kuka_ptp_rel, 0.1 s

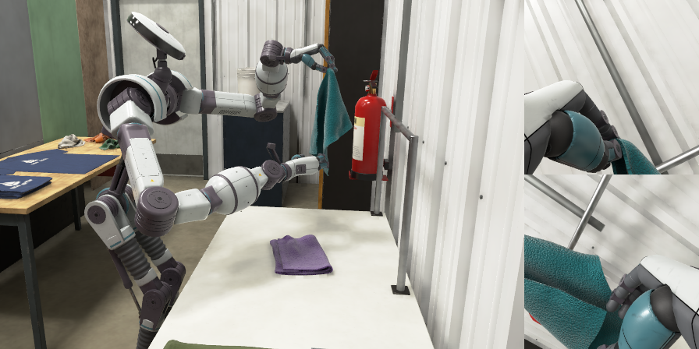R joints 58 50 -52 116 12 -10 135, 700 -16 1092, 12 99 0, 99 -12 0, 50, tips 21 23 153, 30 93 155, 6 94 154. L joints 99 37 -47 122 23 -81 60, 759 68 1418, 71 -18 -68, -69 0 -73, 0, tips 30 -58 152, 30 -74 158, 7 -53 149. Torso joints 487. Base. Camera 756 -1805 1502, -13 96 -26, 99 14 0

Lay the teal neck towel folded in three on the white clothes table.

R: PTP_REL {A1 -0.68, A2 -0.07, A3 0.19, A4 -0.61, A5 -0.18, A6 0.84, A7 -0.31}
R: GRIP(50.0)
